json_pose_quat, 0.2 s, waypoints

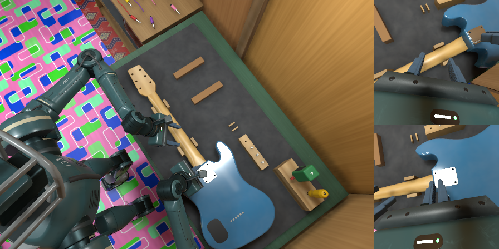R 472 -140 129, 57 7 -82, 10 -100 -1, 8. L 461 14 123, 53 -36 -77, -55 -84 1, 56. Base. Camera 400 -182 1128, 11 21 -97, 88 -48 0
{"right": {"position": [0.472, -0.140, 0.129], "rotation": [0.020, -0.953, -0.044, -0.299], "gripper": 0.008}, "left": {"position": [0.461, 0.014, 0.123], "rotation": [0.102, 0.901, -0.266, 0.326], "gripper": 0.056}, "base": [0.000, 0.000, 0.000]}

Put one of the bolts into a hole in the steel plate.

{"right": {"position": [0.472, -0.140, 0.118], "gripper": 0.006}, "left": {"position": [0.462, 0.014, 0.122]}}
